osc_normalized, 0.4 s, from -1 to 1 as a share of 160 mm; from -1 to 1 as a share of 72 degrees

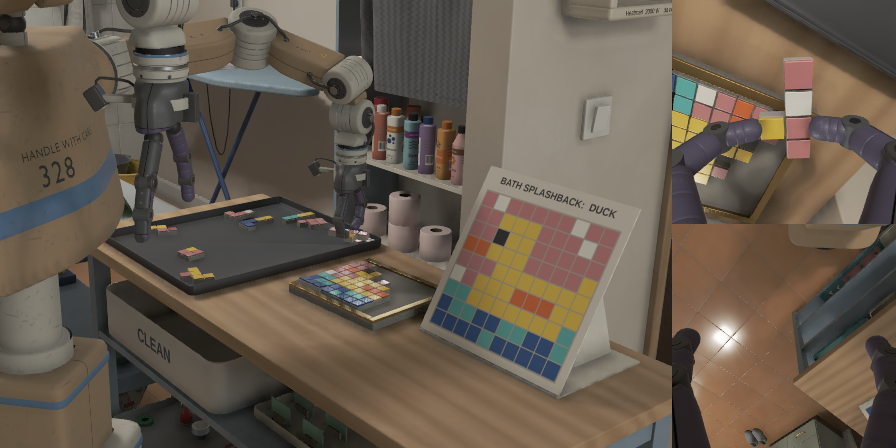R 337 -270 357, 0 0 -100, 0 100 0, 126, tips 0 -74 146, 0 74 147. L 424 484 78, 0 0 -100, 21 98 0, 32, tips 0 26 130, 0 -23 131. Base. Camera 710 -1261 688, -17 93 -32, 98 18 1

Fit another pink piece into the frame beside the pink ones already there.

[-0.006, -0.005, 0.001, 0.000, 0.000, 0.000, -1.00, 0.000, 0.000, 0.000, 0.000, 0.000, 0.000, -0.005, -0.003, 0.004, 0.000, 0.000, 0.000, 0.72, 0.000, 0.000, 0.000, 0.000, 0.000, 0.000, 0.038, -0.047, -0.059]
